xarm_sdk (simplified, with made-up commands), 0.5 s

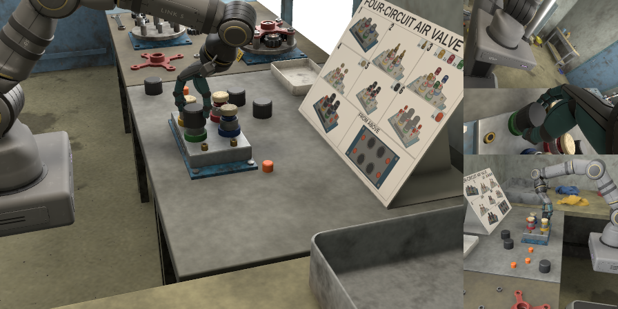R 441 -35 105, 1 0 -100, -59 81 0, 48, tips 13 9 105, 20 70 106, 6 69 105. Base. Camera 253 -1029 562, 22 84 -49, 96 -27 -2
arm.set_servo_cartesian([441.3, -34.7, 104.6, -179.9, 0.4, -144.1])
arm.set_gripper_position(509)
arm.move_thumb(13.2, 8.8, 104.5)
arm.move_index(20.0, 70.1, 105.5)
arm.move_middle(5.8, 69.3, 105.2)
base.move(0.0, 0.0, 0.0)

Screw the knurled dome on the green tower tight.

arm.set_servo_cartesian([441.0, -35.0, 104.6, -179.8, 0.3, -173.5])
arm.set_gripper_position(286)
arm.move_thumb(13.1, 14.0, 104.6)
arm.move_index(20.1, 65.4, 105.6)
arm.move_middle(4.8, 64.8, 105.3)
base.move(0.0, 0.1, 0.0)
